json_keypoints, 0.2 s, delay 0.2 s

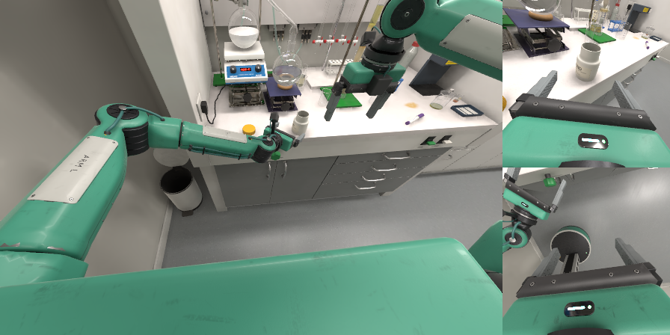R 489 -312 1161, 0 0 -100, 0 -100 0, 110. L 656 -220 972, 71 -66 -26, -68 -73 0, 110. Camera 130 -10 1432, 60 -6 -79, -10 -100 0
{"right": {"points": [489.1, -312.3, 1280.5, 488.8, -247.3, 1160.5, 488.9, -377.3, 1160.5]}, "left": {"points": [570.8, -141.4, 1003.7, 611.5, -267.8, 972.3, 699.8, -172.5, 972.1]}}

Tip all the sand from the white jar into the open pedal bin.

{"right": {"points": [489.0, -312.2, 1280.4, 488.9, -247.3, 1160.4, 488.9, -377.3, 1160.5]}, "left": {"points": [604.9, -178.0, 991.2, 645.6, -304.4, 959.8, 734.0, -209.1, 959.5]}}
